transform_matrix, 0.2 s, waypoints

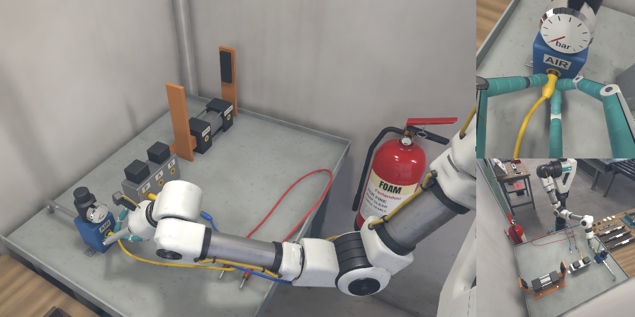R 714 10 52, 73 8 -68, -10 -97 -22, 5, tips 0 -18 196, 1 3 199, -5 4 200. Base. Camera 162 332 763, 39 -65 -65, -87 -50 -2
matrix: 0.678 -0.100 0.728 0.714 -0.229 -0.970 0.080 0.010 0.699 -0.221 -0.680 0.052; gripper: 0.005; thumb: 0.000 -0.018 0.196; index: 0.001 0.003 0.199; middle: -0.005 0.004 0.200
base: 0.000 0.000 0.000

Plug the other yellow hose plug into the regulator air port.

matrix: 0.673 -0.105 0.733 0.721 -0.234 -0.969 0.076 0.009 0.702 -0.223 -0.676 0.052; gripper: 0.073; thumb: 0.000 0.019 0.180; index: -0.048 -0.028 0.161; middle: 0.046 -0.026 0.162
